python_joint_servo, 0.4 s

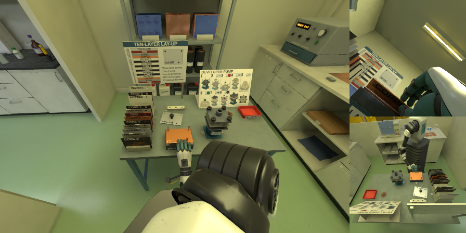R joints -28 17 73 -129 -84 148, 264 -396 76, 67 -74 -8, 13 1 99, 4, tips 16 37 123, 21 57 126, 4 56 124, -12 56 121, -27 52 108. Torso joints 442. Base. Head -52 46. Camera 39 -68 706, 43 -55 -72, -78 -62 0
arm.servo_j([-0.487, 0.293, 1.266, -2.244, -1.463, 2.576])
arm.gripper.move(0.004)
arm.move_thumb(0.016, 0.037, 0.123)
arm.move_index(0.021, 0.057, 0.126)
arm.move_middle(0.004, 0.056, 0.124)
arm.move_ring(-0.012, 0.056, 0.121)
arm.move_little(-0.027, 0.052, 0.108)
torso.move(0.442)
base.move(0.000, 0.000, 0.000)
head.move(-0.902, 0.799)

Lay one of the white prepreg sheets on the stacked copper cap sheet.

arm.servo_j([-0.584, 0.256, 1.516, -2.162, -1.336, 2.403])
arm.gripper.move(0.006)
arm.move_thumb(0.016, 0.035, 0.124)
arm.move_index(0.021, 0.058, 0.126)
arm.move_middle(0.004, 0.057, 0.125)
arm.move_ring(-0.012, 0.058, 0.121)
arm.move_little(-0.028, 0.058, 0.109)
